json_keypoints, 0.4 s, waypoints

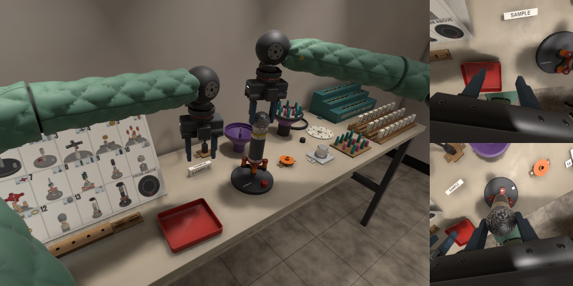R 708 -90 242, 0 0 -100, -8 -100 0, 52. L 671 111 172, 0 0 -100, -8 -100 0, 59. Camera 104 273 587, 80 -28 -54, -31 -95 4
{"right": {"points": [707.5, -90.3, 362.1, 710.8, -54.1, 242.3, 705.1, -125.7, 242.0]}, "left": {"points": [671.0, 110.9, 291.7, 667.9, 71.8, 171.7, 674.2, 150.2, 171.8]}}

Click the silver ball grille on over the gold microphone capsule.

{"right": {"points": [706.7, -90.3, 355.0, 709.6, -59.2, 235.1, 704.7, -121.0, 235.0]}, "left": {"points": [670.8, 111.3, 291.9, 667.6, 72.1, 172.0, 674.0, 150.4, 171.9]}}
